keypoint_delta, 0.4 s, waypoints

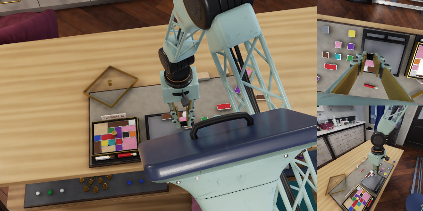R -30 1423 976, 2 100 -1, -100 2 -9, 25. Base. Camera 2301, -7 80 59, 100 8 0

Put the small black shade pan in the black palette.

R489510504491501503500499504 B500500500
